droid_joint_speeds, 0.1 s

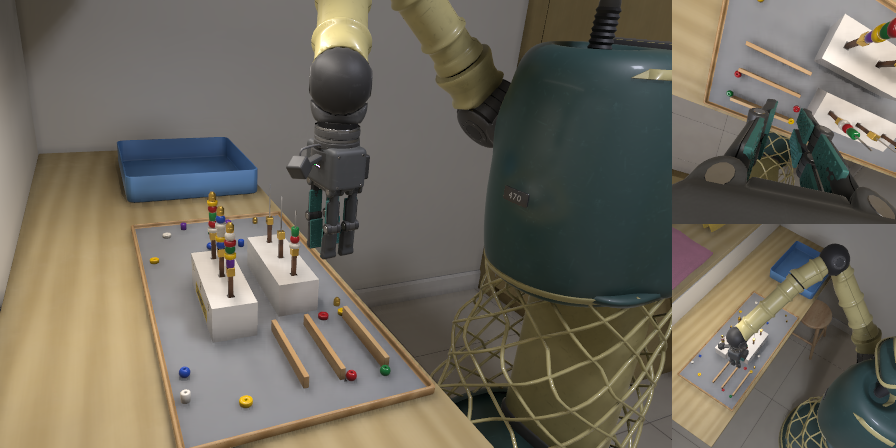R joints 139 11 44 108 -43 -55 60, 646 46 172, 0 -1 -100, 1 -100 1, 29. Torso joints 538. Camera 1023 678 499, -48 -79 -38, -87 50 6

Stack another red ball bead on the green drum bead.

[-0.16, -0.44, -0.08, -0.17, 0.16, 0.31, 0.56, 0.74, 0.000]
